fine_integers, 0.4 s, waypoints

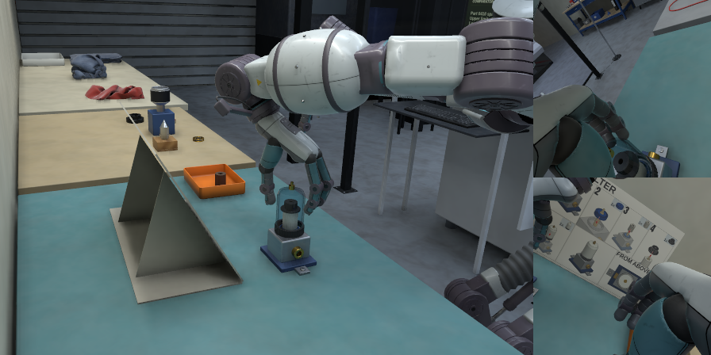R 733 -78 995, 1 0 -100, 99 17 1, 47, tips 22 25 153, 34 92 155, 9 91 155. L 775 187 931, 1 0 -100, 88 -47 1, 61, tips 21 -17 153, 34 -98 155, 9 -99 155. Camera 966 1044 1293, -15 -93 -34, -99 15 4
73343,-7790,99495,20189,23975,42,4663,2153,2453,15344,3372,9173,15465,869,9139,15465,77483,18688,93066,26896,16169,76,6080,2135,-1710,15313,3398,-9779,15462,899,-9880,15470

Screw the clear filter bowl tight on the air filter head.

73346,-7793,99500,20189,23976,43,4734,2165,2436,15346,3371,9168,15468,866,9134,15469,77367,18750,93010,20063,24149,22,5936,2127,-1738,15315,3357,-9804,15464,898,-9796,15469
